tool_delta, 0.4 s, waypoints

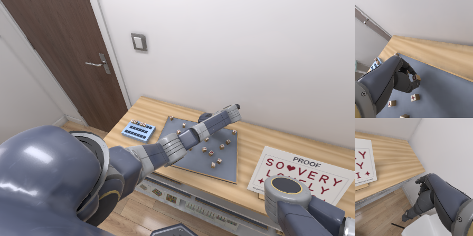R 536 445 -62, 0 100 0, 98 0 19, 72, tips 15 -12 123, 15 106 124, 6 44 75, -10 40 66, -22 39 60. L 162 645 523, 0 100 0, 64 0 -76, 6, tips 15 -31 124, 16 -60 126, 6 -44 70, -10 -40 62, -21 -40 56. Base. Head 32 47. Camera 701, 0 73 68, 100 0 0

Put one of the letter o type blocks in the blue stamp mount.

R500500500500500500499t500500500i500500500m500500500r500500500l500501501 L442442470500500530494t501492498i501508498m500500496r500500497l500499498 B500500500
